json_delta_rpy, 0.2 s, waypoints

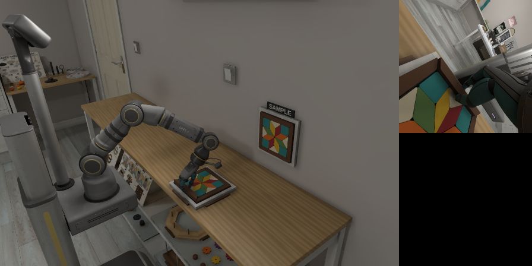R 335 -246 39, -3 21 -98, -100 -2 2, 7, tips 13 26 104, 13 53 105, 5 37 53. Base. Camera -152 -1101 764, 50 75 -44, 82 -57 -5

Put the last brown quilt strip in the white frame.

{"arm": {"position": {"x": 0.2, "y": -0.1, "z": -1.5}, "grip": 0.00, "thumb": {"thumb_x": -0.2, "thumb_y": 4.1, "thumb_z": -1.0}, "index": {"index_x": 0.0, "index_y": -3.9, "index_z": -1.0}, "middle": {"middle_x": 0.0, "middle_y": 0.0, "middle_z": -0.1}}, "base": {"forward": 0.0, "left": 0.2, "turn_left": 0.0}}
